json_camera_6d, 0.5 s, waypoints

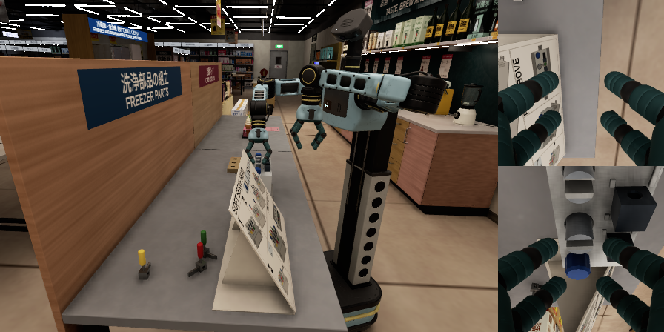R 38 -20 1152, -1 100 -8, 100 0 -4, 34, tips 18 -25 131, 19 25 130, -19 21 131, -19 -21 131. L 195 -74 952, -2 94 34, 100 4 -5, 35, tips 19 26 131, 19 -25 131, -19 -25 131, -19 25 131. Base. Camera 1375, 2 -94 -34
{"right": {"position": [0.038, -0.020, 1.152], "rotation": [0.041, 0.080, 0.996, 0.999, 0.003, -0.041], "gripper": 0.034, "thumb": [0.018, -0.025, 0.131], "index": [0.019, 0.025, 0.130], "middle": [-0.019, 0.021, 0.131], "ring": [-0.019, -0.021, 0.131]}, "left": {"position": [0.195, -0.074, 0.952], "rotation": [0.059, -0.343, 0.937, 0.998, 0.037, -0.050], "gripper": 0.035, "thumb": [0.019, 0.026, 0.131], "index": [0.019, -0.025, 0.131], "middle": [-0.019, -0.025, 0.131], "ring": [-0.019, 0.025, 0.131]}, "base": [0.000, 0.000, 0.000]}

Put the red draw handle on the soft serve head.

{"right": {"position": [0.039, -0.033, 1.147], "rotation": [0.041, 0.081, 0.996, 0.999, 0.002, -0.041], "gripper": 0.030, "thumb": [0.019, -0.023, 0.131], "index": [0.019, 0.024, 0.131], "middle": [-0.019, 0.022, 0.131], "ring": [-0.019, -0.023, 0.131]}, "left": {"position": [0.195, -0.081, 0.950], "rotation": [0.059, -0.342, 0.938, 0.998, 0.037, -0.050], "gripper": 0.034, "thumb": [0.019, 0.025, 0.131], "index": [0.019, -0.025, 0.131], "middle": [-0.019, -0.025, 0.131], "ring": [-0.019, 0.025, 0.131]}, "base": [0.000, 0.000, 0.000]}
